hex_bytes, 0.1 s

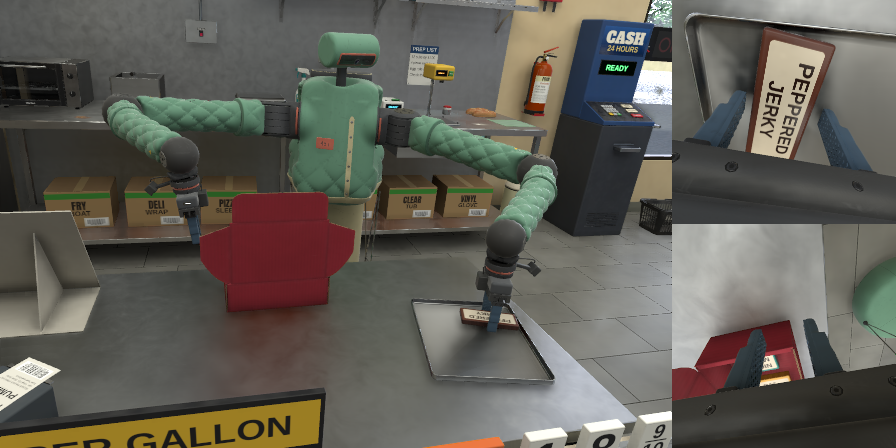R -323 510 1127, 13 99 3, -24 0 97, 40. L 412 627 1003, 0 100 -1, -13 -1 -99, 74. Base. Camera 1445, 2 38 93, 100 -6 0

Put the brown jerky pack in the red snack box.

800800800800800800A3D8008008008008008005CA800800800
